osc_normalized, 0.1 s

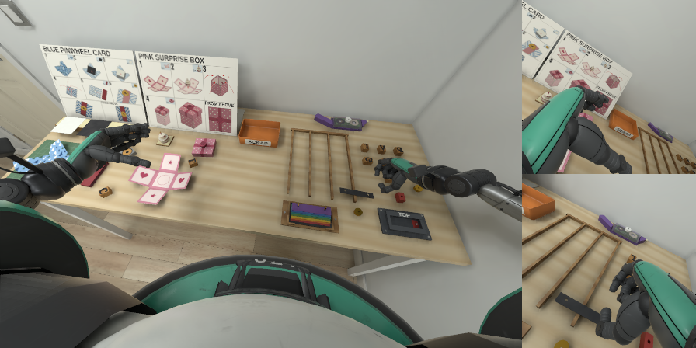R 436 -327 98, 0 31 -95, 100 4 2, 15, tips 17 25 107, 17 68 108, 6 43 74, -10 40 66, -22 39 59. L 350 322 285, 43 -84 -33, -90 -44 -3, 96, tips 15 12 123, 21 -106 124, 4 -106 125, -13 -107 122, -28 -104 102. Base. Camera 80 10 618, 55 6 -84, 12 -99 0

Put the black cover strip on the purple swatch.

[0.000, 0.000, 0.000, 0.000, 0.000, 0.000, 0.67, 0.000, 0.000, 0.000, 0.000, 0.000, 0.000, 0.000, 0.000, 0.000, 0.000, 0.000, 0.000, 0.000, 0.000, 0.000, 0.000, 0.000, 0.000, 0.000, 0.000, 0.000, -1.00, 0.000, 0.000, 0.000, 0.000, 0.000, 0.000, 0.000, 0.000, 0.000, 0.000, 0.000, 0.000, 0.000, 0.000, 0.000, 0.003, 0.000, -0.008]
